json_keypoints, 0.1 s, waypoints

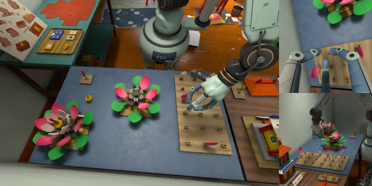R 451 87 175, 21 -42 -88, -65 61 -45, 25, tips 0 -21 146, 18 10 146, -17 11 147. Base. Camera 687 -99 652, -50 -5 -86, -7 100 -1
{"arm": {"points": [425.7, 137.0, 280.7, 465.8, 73.0, 184.8, 436.5, 100.5, 164.7], "thumb": [0.0, -20.6, 146.3], "index": [17.7, 10.2, 146.5], "middle": [-17.4, 10.5, 146.5]}, "base": [0.0, 0.0, 0.000]}

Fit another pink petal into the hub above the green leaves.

{"arm": {"points": [449.7, 153.6, 284.6, 490.8, 98.7, 183.7, 457.2, 121.5, 167.2], "thumb": [0.0, -20.5, 146.3], "index": [17.7, 9.7, 146.8], "middle": [-17.7, 10.6, 146.7]}, "base": [-0.3, -0.1, 0.001]}
